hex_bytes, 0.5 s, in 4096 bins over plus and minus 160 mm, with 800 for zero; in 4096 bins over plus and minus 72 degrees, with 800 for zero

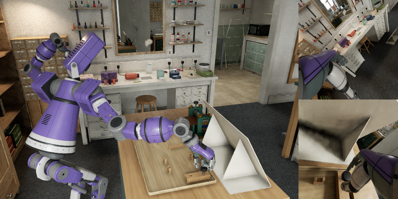R 228 658 806, 0 100 0, 95 0 -32, 24, tips 15 19 124, 15 74 126, 6 43 74, -10 40 66. L -641 375 1743, 0 100 0, -18 0 -98, 96, tips 15 12 123, 21 -106 124, 4 -106 125, -13 -107 122. Base. Camera 1580, -1 37 93, 100 2 0

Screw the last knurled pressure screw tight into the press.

7FF7FF809800800800D797FF84F8008017A2801800800800800800800800800800800800800000800800800800800800800800800800800800800800800
